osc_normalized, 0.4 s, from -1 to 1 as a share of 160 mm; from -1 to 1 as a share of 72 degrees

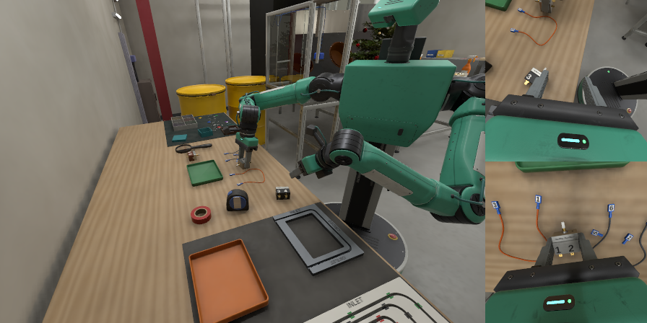R 431 -455 21, 17 -7 -98, -47 -88 -1, 45. L 488 -180 87, -35 -60 -72, -86 51 -1, 66. Camera 1108 10 479, -72 -50 -48, -55 83 -4

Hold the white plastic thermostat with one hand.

[0.013, 0.119, 0.091, -0.002, 0.001, 0.123, 0.44, 0.000, 0.000, 0.000, 0.000, 0.000, 0.000, -0.20]
